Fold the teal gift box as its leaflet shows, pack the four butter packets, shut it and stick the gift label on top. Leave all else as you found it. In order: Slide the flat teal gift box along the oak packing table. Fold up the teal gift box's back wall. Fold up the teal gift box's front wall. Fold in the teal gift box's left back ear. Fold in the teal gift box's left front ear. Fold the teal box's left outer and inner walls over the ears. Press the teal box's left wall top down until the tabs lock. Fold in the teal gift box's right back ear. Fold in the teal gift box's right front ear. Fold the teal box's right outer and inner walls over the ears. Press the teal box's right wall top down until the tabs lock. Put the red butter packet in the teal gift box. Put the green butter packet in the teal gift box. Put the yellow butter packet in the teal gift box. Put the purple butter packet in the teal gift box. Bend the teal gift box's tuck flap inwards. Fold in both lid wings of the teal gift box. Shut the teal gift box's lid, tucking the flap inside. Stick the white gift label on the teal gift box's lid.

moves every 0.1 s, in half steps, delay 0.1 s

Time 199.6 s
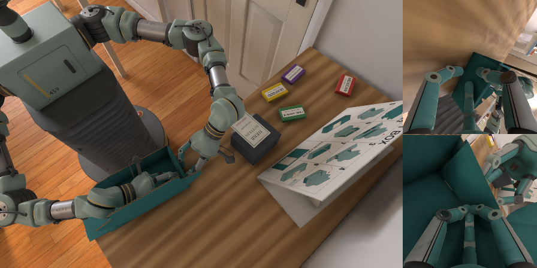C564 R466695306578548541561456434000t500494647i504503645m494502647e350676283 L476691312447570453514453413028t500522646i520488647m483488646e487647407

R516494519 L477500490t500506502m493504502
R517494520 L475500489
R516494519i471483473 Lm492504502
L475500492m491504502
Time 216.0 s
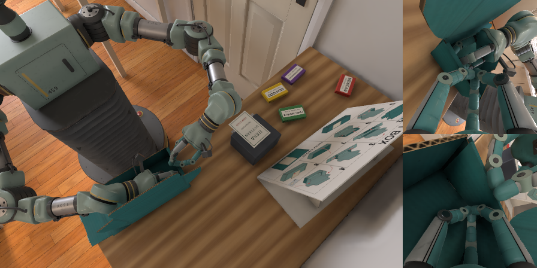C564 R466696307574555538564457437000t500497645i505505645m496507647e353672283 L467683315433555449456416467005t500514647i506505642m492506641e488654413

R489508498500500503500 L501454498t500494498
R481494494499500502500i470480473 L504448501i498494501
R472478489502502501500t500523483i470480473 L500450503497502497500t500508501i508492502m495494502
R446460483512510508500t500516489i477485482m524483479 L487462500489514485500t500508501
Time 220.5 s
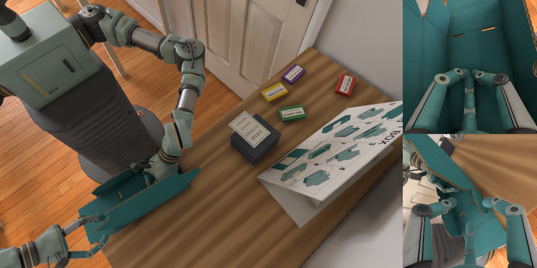C564 R416680268572554544465582456056t500464646i531518646m469518647e312662273 L447696298455579458424491565000t500510645i509497646m498498643e481652392

R519526545513520509500 Lt500494498
R504508556522532514500
R501496564527544515500 Li491503496m501501500
R510492564525550517500
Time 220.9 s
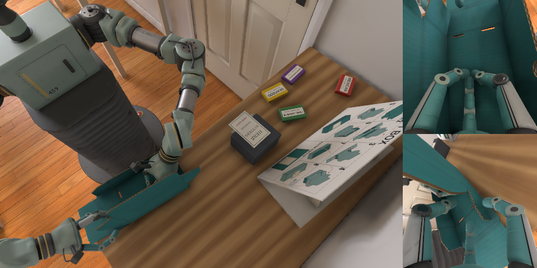C564 R420685275574555539456583467056t500464646i531518646m469518647e310665274 L447696298454579458424491565000t500510645i509497646m498498642e481652392

R526492565522554514500
R541492556519556511500 Lt500495498i492503496m500501500
R553494548513558506500 Li493502496m499501500
R560496538505558504500 Lt500496499i494502497
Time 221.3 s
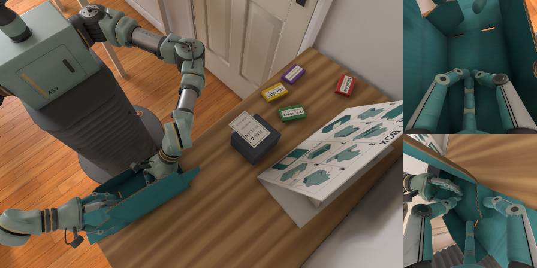C564 R423685283578557525444582489057t500464646i532518646m469518647e308664274 L447696298455579458424491565000t500510645i509497646m498498643e481652392

R562500527493556502500 Li494501497m498500501
R558500516479550503500
R556504506465538507500i498499500
R547504501461526509500
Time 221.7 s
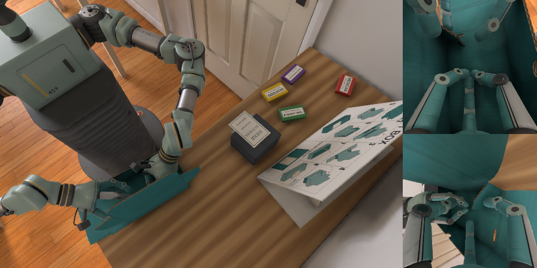C564 R433685287580559494441581505057t500464646i532519646m469518647e321662273 L447696298454579458424491565000t500510646i509496646m498497643e481652392

R531504498469514508500 Lt500497499i494502497
Lm497500501
R504500498 Li495501497
hold
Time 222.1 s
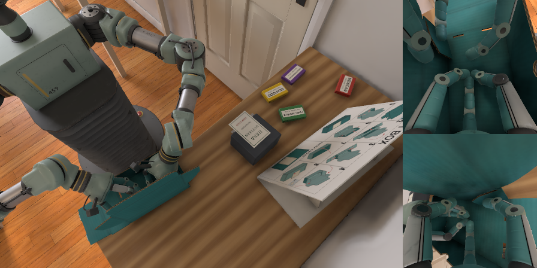C564 R438686287577560479438579498056t500464646i530519646m469518647e328659273 L447696298454578458424491565000t500510646i509496646m498498643e481652392

Ri501498500 Lt500496499i494502497m498500501
Lt500495498i492503496m499501500
Ri502498500 Lt500494498m500501500
R501500498i502499501
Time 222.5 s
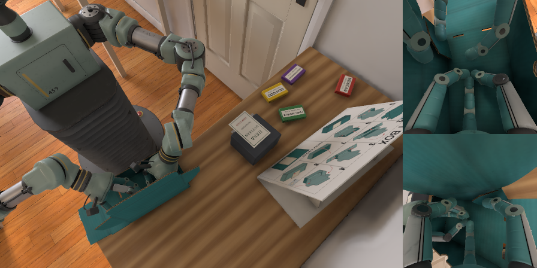C564 R438686287577560478438578498055t500464646i530518646m469518647e329659273 L447696298454578458424491565000t500510645i509497646m498498643e481652392

Li492503496
hold
Ri502500500 Lt500495498
Lm499501500
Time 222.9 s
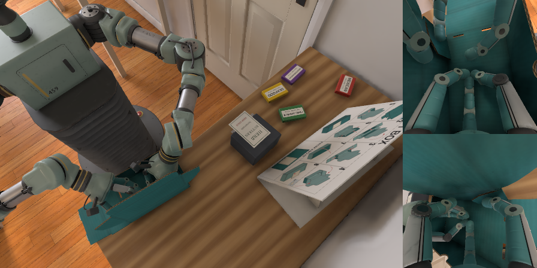C564 R438686287577560478438578498056t500464646i530517647m469518647e329659273 L447696298454578458424491565000t500510645i509497646m498498643e481652392

Li493502497
R500500500i503500500
R498500499503500500500 Li492503496
R483498498517492496500i503501500
R463492497536480492500
R441490489539464491500e396528498
R426488481529450494500e392528502
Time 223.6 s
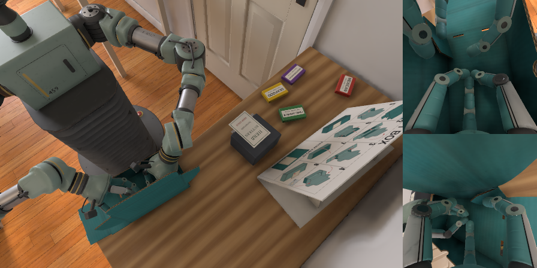C564 R436686287578560486439579501057t500464646i532518646m469518647e324661273 L447696298454578458424491565000t500510645i509497646m498498642e481652392

R417486471508446494500i500500501e400516506
R409484461491450495500i499500500
R402484461476454498500i498500500
R396488468464456498500
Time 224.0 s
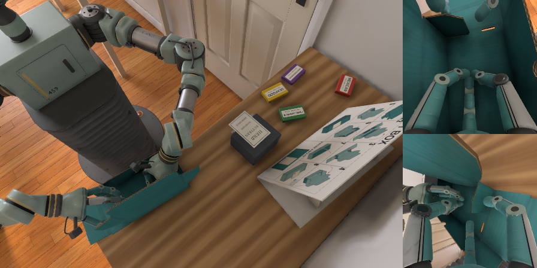C564 R422684283580558514442581493057t500464646i533518647m469518647e307663274 L447696298454579458424491565000t500510645i509497646m498498642e481652392

R397492493457458498500
R407496523453460496500
R427500554456464496500
R452502575459470499500
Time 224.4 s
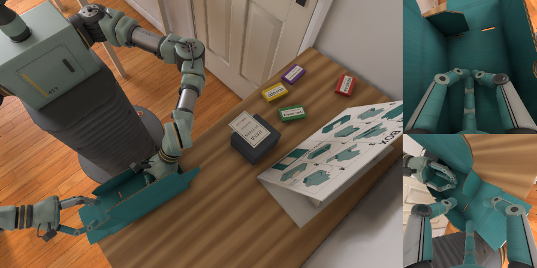C564 R405682281577561519449577462057t500464646i532518647m469518647e291660276 L447696298455579458424491565000t500510645i509497646m498498642e481652392

R493502579467476498500
R532502567474482499500
R555500540476482500500
R562498508472480502500
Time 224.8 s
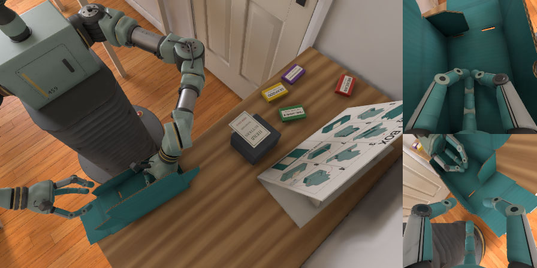C564 R402683294575564517458566438057t500464646i532518647m469518647e291658276 L447696298455579458424491565000t500510645i509497646m498497642e481652392

R566492485466476503500
R570492473462472504500
R578490486462468504500
R583492505465466504500m501500500
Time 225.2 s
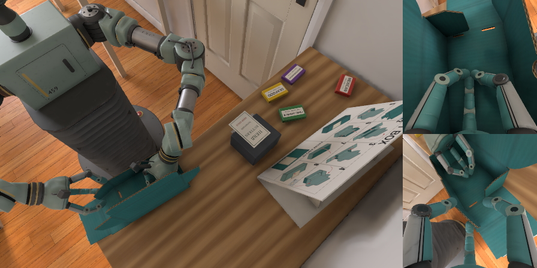C564 R411682292572568515465554423057t500464646i532518647m468518647e301657273 L447696298455579458424491565000t500510645i509497646m498498642e481652392

R576496531469462502500
R563498552470458501500m502499500
R543502563471452496500
R525502566472448492500m502498500
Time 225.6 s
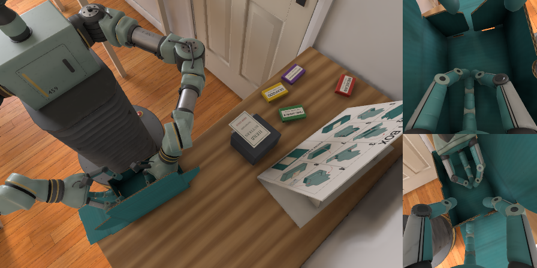C564 R423682295567572517483537409058t500464646i532518647m468519647e316653272 L447696298454579458424491565000t500510645i509497646m498498642e481652392

R512502550480460493500
R505500528488476495500m502497500
hold
R502500504
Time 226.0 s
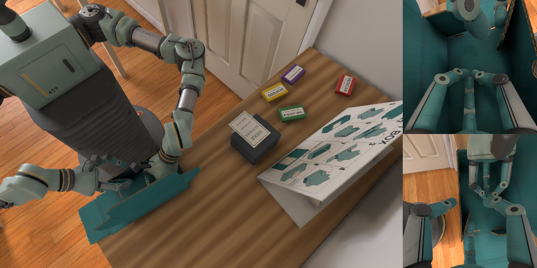C564 R426682304565573523506525403057t500464646i532518647m469519647e322652272 L447696298454579458424491565000t500510645i509497646m498498642e481652392

hold
Rm500498499
hold
Rm500498499
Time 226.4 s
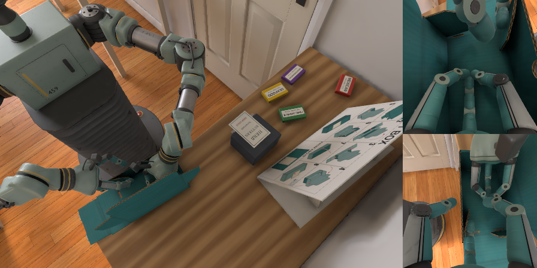C564 R426682305565572524508525403056t500464646i532518647m470518647e322652272 L447696298454579458424491565000t500510645i509497646m498498642e481652392

R501498496503504500500
R498498477510520503500m500498500
R495496456520536507500
R484496442526548507500m499498500
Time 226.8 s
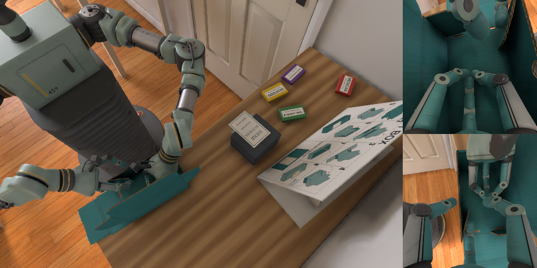C564 R426682302566572521499529404056t500464646i532518647m470517646e321652272 L447696298454579458424491565000t500510645i509497646m498498642e481652392

R467494437526548504500t500495500i505503500m494502500
R436484440519536503500t500491500i507504500m489505500
R411472447509524502500m492505500
R398474459488518511500m496504500
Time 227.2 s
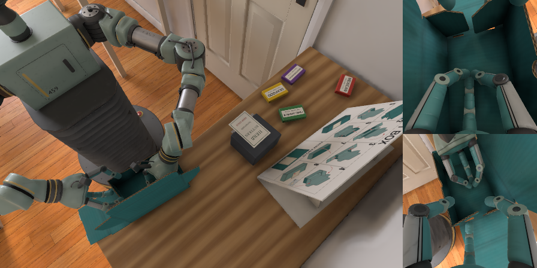C564 R420681292568571515478540411068t500457646i536521647m463520646e314653272 L447696298454579458424491565000t500510645i509497646m498498642e481652392

R397488475469516521500i502501500
R406506490453518533500
R412518498444522541500
R415524501437524546500 Lm500501500
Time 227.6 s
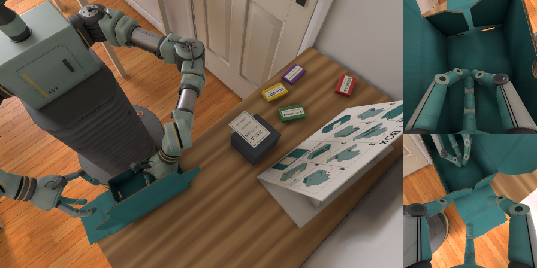C564 R400680288557582491464516408074t500455646i539522647m461522646e301644273 L447696298455579458424491565000t500510645i509497646m498498642e481652392

R418528500435524545500e546420502
R423540494442522540500e553436503
R433558489451518532500e545460499
R447588478469512521500e521514494
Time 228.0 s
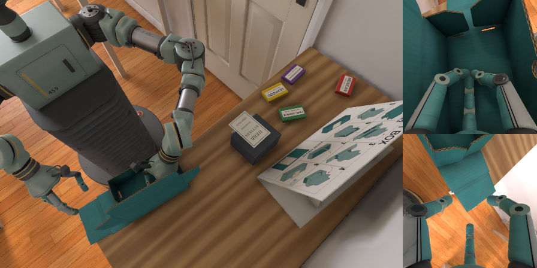C564 R386687286535583457453476415074t500455646i539522647m461522646e308633273 L447696298454579458424491565000t500510645i509497646m498498642e481652392

R461604475e500548494
R477584480
hold
hold
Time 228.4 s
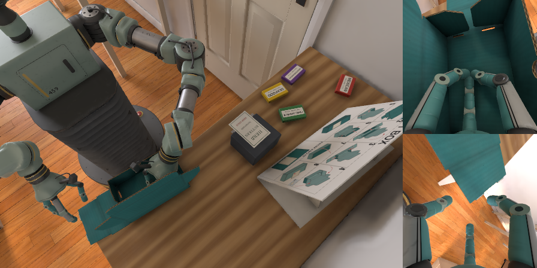C564 R381701282530582451452468418074t500455646i539522647m461522646e307639273 L447696298455579458424491565000t500510645i509497646m498498642e481652392

hold
hold
R513496479
R525492461501500498500
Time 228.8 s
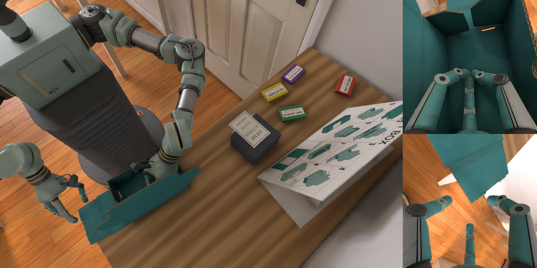C564 R381701282530582451452468418074t500455646i539522647m461522646e307640273 L447696298455579458424491565000t500510645i509497646m498498642e481652392

R530476450505498494500
R529460454510496485500
R522440469519494474500
R517428483528494464500
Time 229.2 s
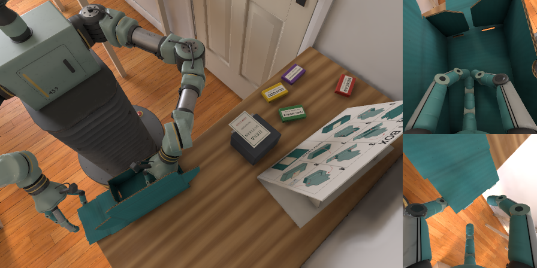C564 R386697275534582454452473416074t500454646i539522647m461522646e304640273 L447696297454579458424491565000t500510645i509497646m498498642e481652392

R517432496539500457500t500501501
R520444504546506455500t500502501
R522454508551510457500t500503500
R525462511554512462500
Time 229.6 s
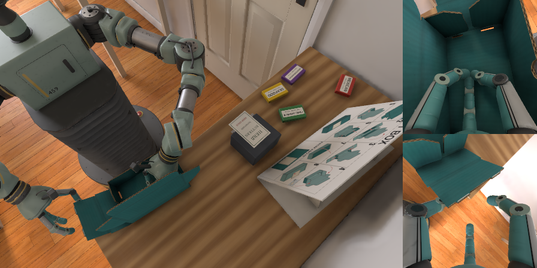C564 R389686275555580474449507414074t500454647i539522647m461522646e289644276 L447696297455579458424491565000t500510645i509497646m498498642e481652392

R525474517559512474500
R526484519563510488500t500501500
R526492522568510498500
R527494523568508501500t500499500i501501500m499501500
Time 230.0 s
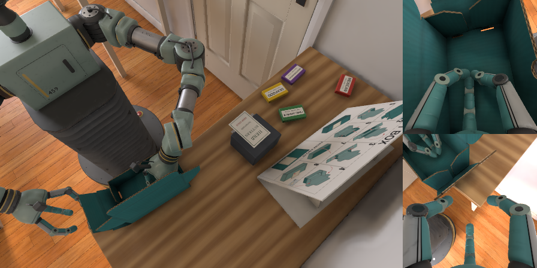C564 R393683279562578498446541427073t500456647i539522647m461522646e288647276 L447696297455579458424491565000t500510645i509497646m498498642e481652392

R529498525568508503500
R527498523567508502500t500498500
R529498525567508502500t500498500
R535498527562508498500
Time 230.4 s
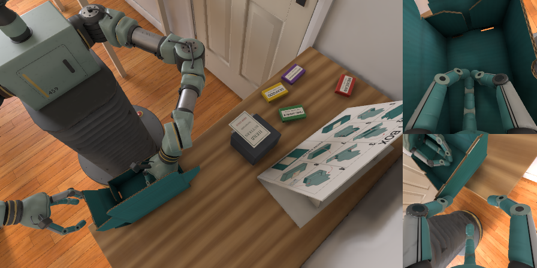C564 R398682283562574525442565450074t500456646i539523647m461523646e293651275 L447696297455579458424491565000t500510645i509497646m498498642e481652392

R555498537550504491500e535532493
R573500547534502482500i500499500m500499500
R579504549
R570506544507500492500t500501500i498499500m502499500
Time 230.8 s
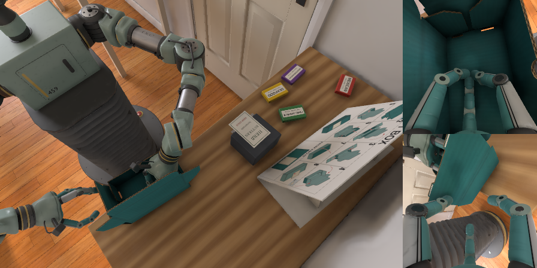C564 R406682289567563540446578468075t500455646i540523647m460523646e297654274 L447696297455579458424491565000t500510645i509497646m498498642e481652392

R555508534496500505500t500504500i495497499m505497500
R540508524491500513500t500508499i488494498m511494498
R527506515t500498501i499500500m501500500
Rt500495501i503502501
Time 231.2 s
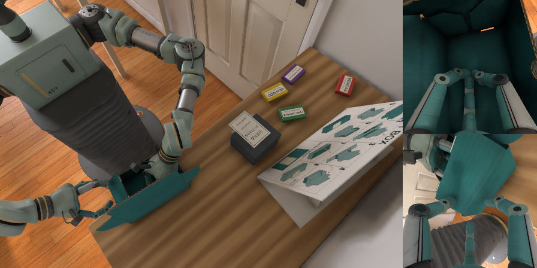C564 R415683294566564539445576467060t500462645i533519646m467519645e306656273 L447696297455579458424491565000t500510645i509497646m498498642e481652392

Rt500493501m495503501
Rt500495501
Rt500496501
R502500501499500502500
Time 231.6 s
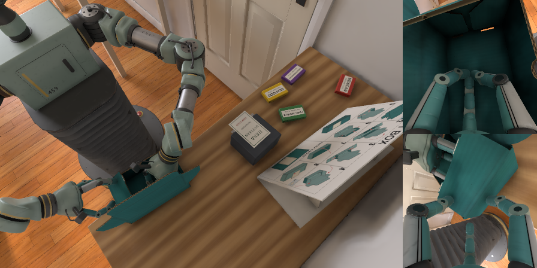C564 R415684295564566538443575466071t500455647i537522647m463522646e308654272 L447696297455579458424491565000t500510645i509497646m498498642e481652392

R506502502495498509500
R514504502487498521500t500499500
R519506503480496533500
R520508504476498540500t500501500
R516508506475498542500t500502500i497498500m502498500
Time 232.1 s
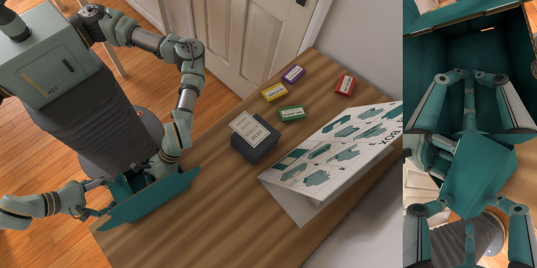C564 R417685295556575534436566460072t500455647i537522647m463522646e316648272 L447696297455579458424491565000t500510645i509497646m498498642e481652392

R513510506475500542500t500506499i492496498m507496499
R512514505472500542500t500511498i486491497m514492497
R510518503472500542500t500518496i478487493m521488494
R507518504468500534500t500512498i486490496m512493497
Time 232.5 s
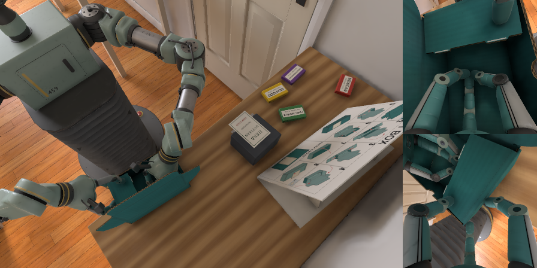C564 R418686295539589525425546453060t500459646i532520646m469518645e326640273 L447696297455579458424491565000t500510645i509497646m498498642e481652392

R507516504462498523500t500507499i494493499m505496499
R507516501457496513500t500500501i502498501m502499500
R506516500457494507500t500496500i505502501m500501500
R504516498464492508500t500497501i504502501m501500500
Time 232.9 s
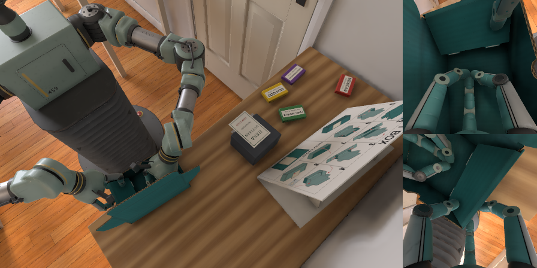C564 R418689295524597503419522445043t500468645i521516644m475515644e337630276 L447696297455579458424491565000t500509645i509497646m498498642e481652392

R503516497471494512500t500499500
R501514496481494516500t500502501i499496501m501499501
R500514497484496518500t500504500i497494500m503498500
R500510497488500516500
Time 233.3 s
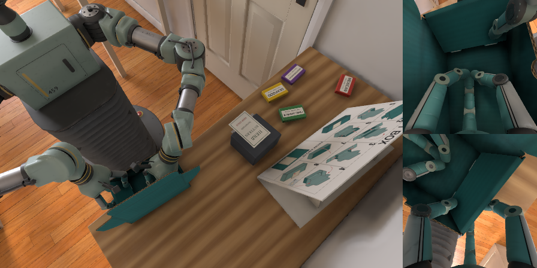C564 R418691294518598489421508439046t500465646i524516645m475515645e343626278 L447696297455579458424491565000t500510645i509497646m498498642e481652392

R500510500488504516500t500505499i496496499m503497499
R500508500490506515500i496496499m503498500 Lm499501500
R500508500491508513500t500504500
R500508500492508512500t500503500m502499500
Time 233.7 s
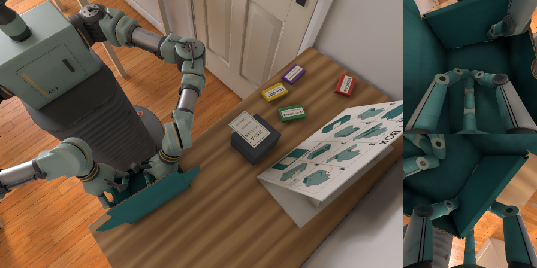C564 R418692294510598483420498440038t500469645i521514645m478513644e347624281 L447696297455579458424491565000t500510645i509497646m498498642e481652392

R500508500494510510500t500503500i497497500m502499500
R500508500495510509500t500503500i497497500m502499500
R498508499496510507500t500503500m502499500
R498508499496510505500t500504500i497497499m502498500
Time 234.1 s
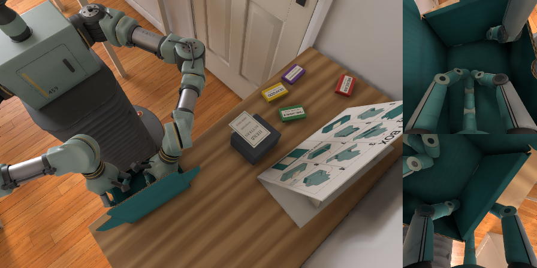C564 R418694294503598479417491446033t500471645i519512645m481511644e352622283 L447696297455578458424491565000t500510645i509497646m498498642e481652392

hold
hold
Rt500504499i497497499m502498499
R497506497500500503500t500505499i496496498m503497498
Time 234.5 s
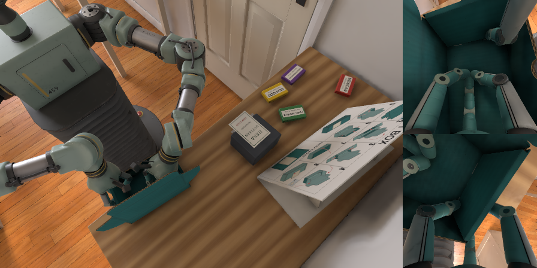C564 R418694294501597478415489448030t500472646i517511645m483511644e353622284 L447696297455578458424491565000t500510645i509497646m498498642e481652392

Rt500506499i495496498m504496498
Rt500507498i494495497m505496498
Rt500508498i494495497m505495498
Rt500509497i494494496m506495497
Rt500510497i494493496m506494496
hold
Rt500511497i493492496m507493496
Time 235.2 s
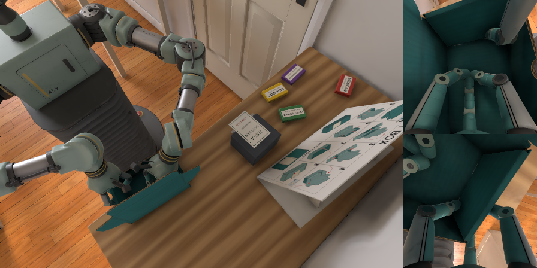C564 R418694294501597478415489448027t500472645i515511644m485511644e353622284 L447696297455578458424491565000t500510645i509497646m498498642e481652392

Rt500512496i492492495m507492496
Rt500513496i491491495m508491495
Rt500513495i491490494m509491494
hold
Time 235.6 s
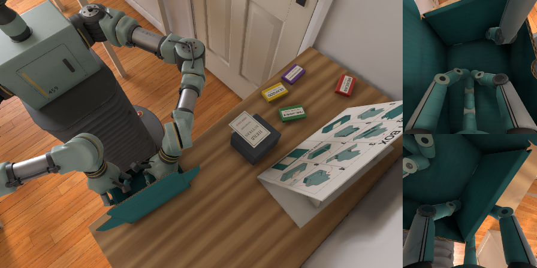C564 R418694294501597478415489448025t500473645i513511643m486510643e353622284 L447696297455578458424491565000t500510645i509497646m498498642e481652392

Rt500515494i491489493m510490493
Ri490489493m510489493
Rt500516494i489488493m510488493
R498504499500500500500t500517493i489487492m511488492
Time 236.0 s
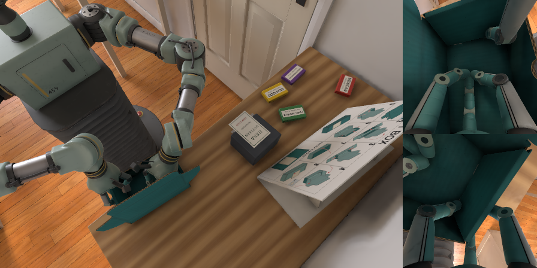C564 R418694294501597478415489448023t500474645i512510643m487510643e353622284 L447696297455579458424491565000t500510645i509497646m498498642e481652392

R498504499504500495500
R498502499506500490500t500519492i489486491m512487491
R497502497510500485500i488486491m512486491
R498500499512500484500t500521491i486485490m514485490
